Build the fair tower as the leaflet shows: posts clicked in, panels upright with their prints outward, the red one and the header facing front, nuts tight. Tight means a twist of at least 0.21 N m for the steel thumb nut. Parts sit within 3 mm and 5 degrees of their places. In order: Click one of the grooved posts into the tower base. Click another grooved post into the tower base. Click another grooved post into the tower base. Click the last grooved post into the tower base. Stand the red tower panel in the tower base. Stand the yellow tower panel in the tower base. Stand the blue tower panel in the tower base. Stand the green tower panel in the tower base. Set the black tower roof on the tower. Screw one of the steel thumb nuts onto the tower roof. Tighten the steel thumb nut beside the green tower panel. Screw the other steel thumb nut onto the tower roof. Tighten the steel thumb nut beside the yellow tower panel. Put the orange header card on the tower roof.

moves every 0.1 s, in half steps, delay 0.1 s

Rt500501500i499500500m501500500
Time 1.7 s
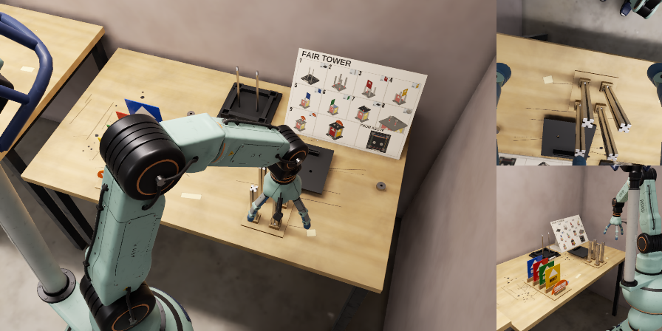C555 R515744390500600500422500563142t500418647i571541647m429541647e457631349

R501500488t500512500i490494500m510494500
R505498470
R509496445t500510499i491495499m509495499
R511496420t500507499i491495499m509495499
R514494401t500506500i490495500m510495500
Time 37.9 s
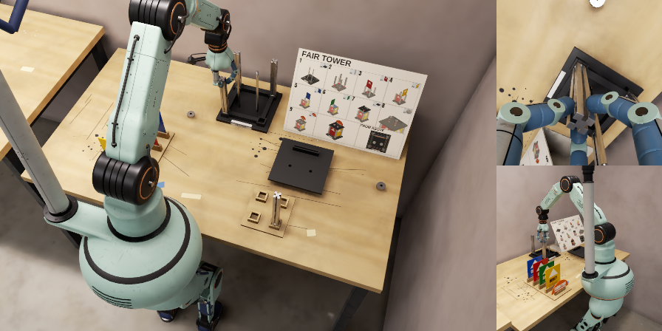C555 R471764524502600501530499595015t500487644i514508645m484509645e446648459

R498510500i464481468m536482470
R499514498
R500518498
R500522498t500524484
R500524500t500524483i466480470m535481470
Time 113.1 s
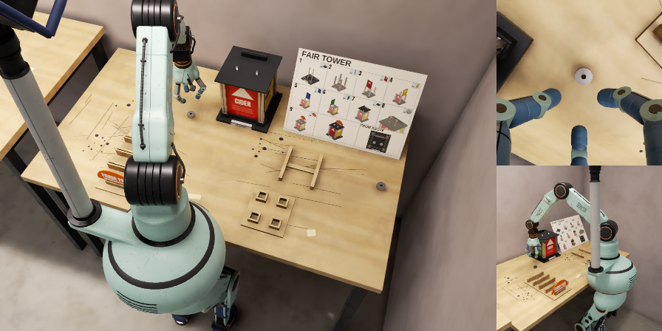C555 R439786527500600499400500510044t500470647i525515646m474515647e442659469

R499554498502490500500
R500530500
R500510500
R500502500500500500500
hold
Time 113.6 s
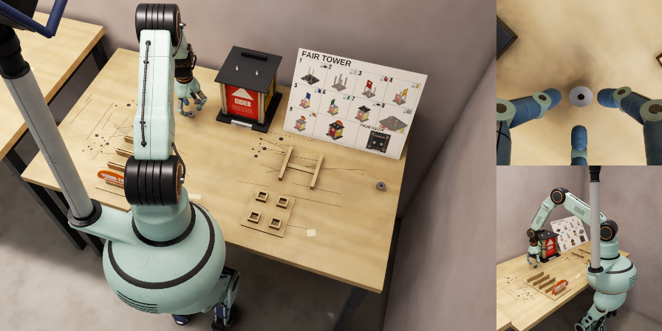C555 R439799526500600500400500499044t500470647i525515646m474515647e441666473

hold
R497516497
R495530495
R497530497
R500524500t500505500i496498500m504497500
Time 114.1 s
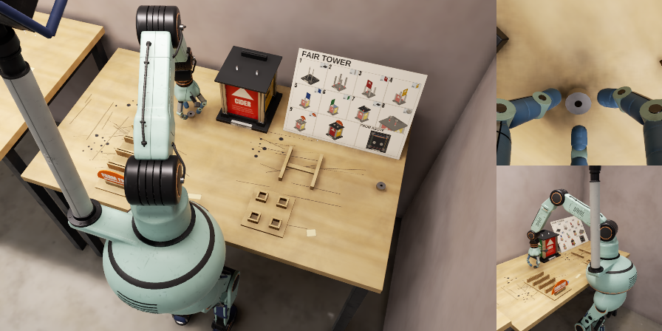C555 R438804525500600500400500499044t500470647i525515646m474515647e441670475

R500518500
R500512500t500505500i496498500m505498500
Rt500505500i496497500m505498500
R500502500t500505500i496497500m505498500
Ri496497500m504498500
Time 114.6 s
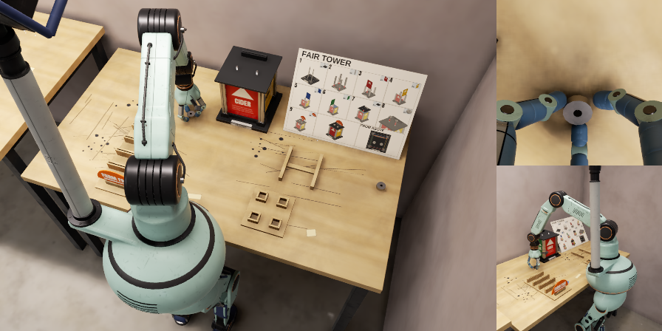C555 R438807525500600500400500499029t500478647i520512646m480512647e441672476

Rt500507497i492495496m509495496
Rt500512495i486492493m515491492
Rt500510495i488494494m513492493
Rt500508496i490495495m511493494
Rm510493495
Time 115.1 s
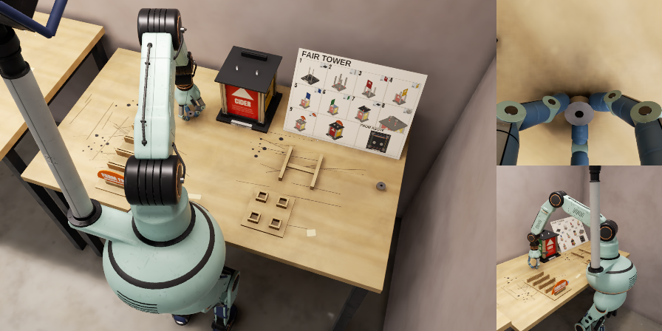C555 R438807525500600500400500499024t500480646i517510646m483511646e441672476

R500496500t500509496i489494495m511492494
R500482500t500510496i488493494m513491493
R500460500500498500500i487493494
R504434499500490500500
R510410502500484500500t500511495
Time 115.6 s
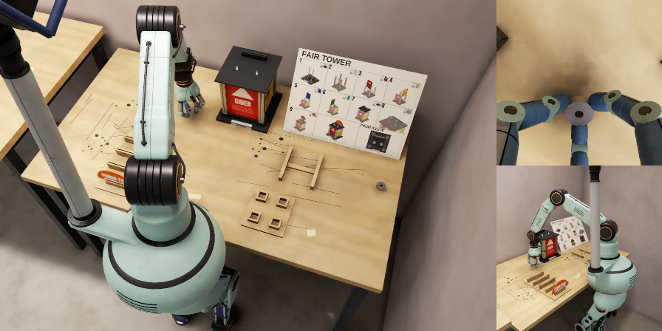C555 R438798525500600500400500496024t500480646i517509645m483510646e441666473

R519392505500474500500t500512495i486493493m514491492
R531382508498466500500t500513494i485492492m516490491
R543380511498458500500t500515493i483491490m518489489
R549384512500454500500i482490490m519488489
R556388514500452500500
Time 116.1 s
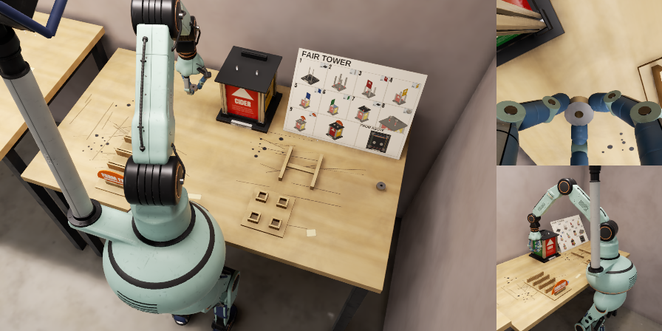C555 R448767527500600501407500463023t500480646i517509645m483510645e446649460

R563390513498450500500
R569398513498452500500
R579404515500454500500
R591424516500458498500
R597454516499466498500
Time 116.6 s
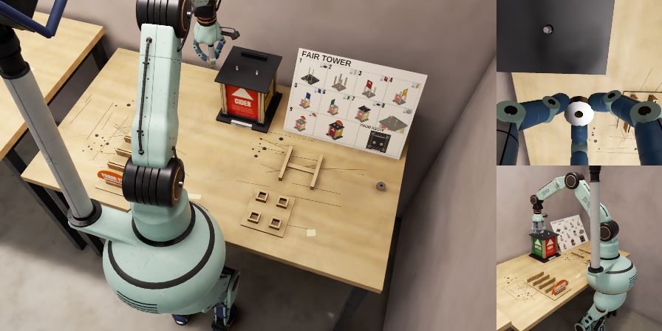C555 R468741531500600500432500427023t500480646i517509645m483510645e453642453

R587492513498474500500
R573524512500482500500
R544538507500490498500
R518536502500494498500
R504520501
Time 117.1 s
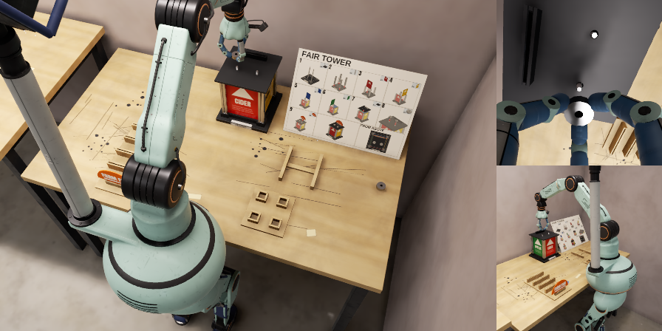C555 R484745534500600500444499417023t500480646i517509645m483510645e461648457

R500506500t500510495i489494494m512492494
hold
hold
R498512500t500511495i487493494m513491493
R499524498t500512495i486492493m515490492
